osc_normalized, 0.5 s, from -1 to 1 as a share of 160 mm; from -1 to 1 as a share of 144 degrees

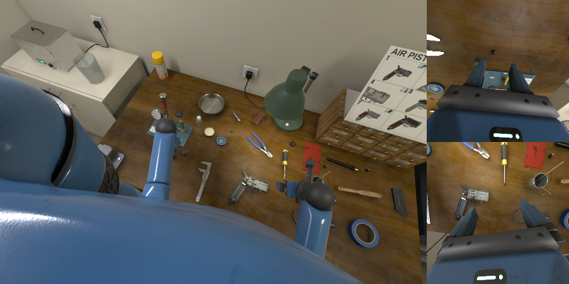R 379 -186 220, 37 6 -93, 32 -95 7, 94. L 381 361 109, 1 15 -99, -3 99 15, 51. Base. Head 22 63. Camera 89 23 962, 42 17 -89, 37 -93 0

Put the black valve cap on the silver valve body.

[0.000, 0.000, 0.000, 0.000, 0.000, 0.000, -1.00, 0.003, 0.010, -0.091, -0.129, -0.018, 0.282, -0.09, 0.000, 0.000, 0.000, 0.000, 0.000]
